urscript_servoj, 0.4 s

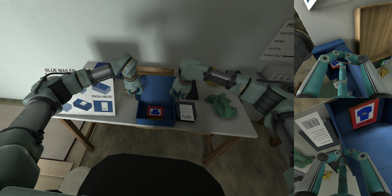R joints 77 26 -84 88 95 -95 49, 603 -109 175, 27 5 -96, 70 67 24, 0, tips 0 -6 145, 8 5 146, -5 2 146. L joints 73 28 -76 90 -150 102 47, 600 128 176, 27 -5 -96, 91 33 24, 0, tips 0 6 145, 6 -2 146, -7 -5 146. Torso joints 437. Base. Head 6 48. Camera 106 9 690, 66 7 -75, 11 -99 0
servoj([1.3526, 0.4581, -1.4670, 1.5394, 1.6542, -1.6641, 0.8499]) # right
rq_move(255) # right
set_thumb([0.000, -0.006, 0.145]) # right
set_index([0.008, 0.005, 0.146]) # right
set_middle([-0.005, 0.002, 0.146]) # right
servoj([1.2666, 0.4914, -1.3278, 1.5729, -2.6093, 1.7800, 0.8170]) # left
rq_move(255) # left
set_thumb([0.000, 0.006, 0.145]) # left
set_index([0.006, -0.002, 0.146]) # left
set_middle([-0.007, -0.005, 0.146]) # left
set_torso([0.437])
set_base([0.000, 0.000, 0.0000])
set_head([0.1094, 0.8383])

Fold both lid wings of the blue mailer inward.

servoj([1.3438, 0.4471, -1.5536, 1.7289, 1.4553, -1.7216, 1.4198]) # right
rq_move(200) # right
set_thumb([0.000, 0.017, 0.129]) # right
set_index([-0.022, -0.013, 0.120]) # right
set_middle([0.024, -0.014, 0.119]) # right
servoj([1.2589, 0.5273, -1.3983, 1.7272, -2.6671, 1.6884, 1.2975]) # left
set_thumb([0.000, 0.007, 0.145]) # left
set_index([0.007, -0.002, 0.146]) # left
set_middle([-0.008, -0.005, 0.146]) # left
set_base([0.000, 0.000, -0.0004])
set_head([0.1066, 0.8385])
